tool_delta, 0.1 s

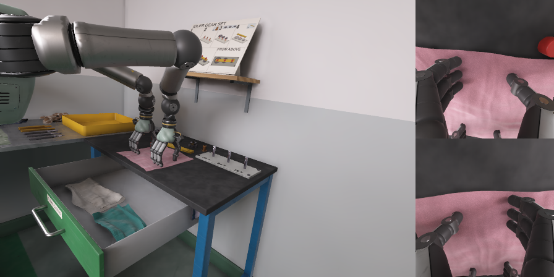R -142 346 878, -1 100 -1, -67 -1 -74, 71, tips 0 -45 145, 23 44 146, 0 44 147, -23 44 147. L -273 346 996, -1 100 0, 67 1 74, 71, tips 0 45 145, 23 -44 147, 0 -44 147, -23 -44 147. Base. Camera 1153, 3 25 97, 99 -11 0

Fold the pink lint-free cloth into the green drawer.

R500500503500500500497t500503500i500496500m500497500r500496500 L500500503501500500497t500497500i500503500m500503500r500503500 B500500500
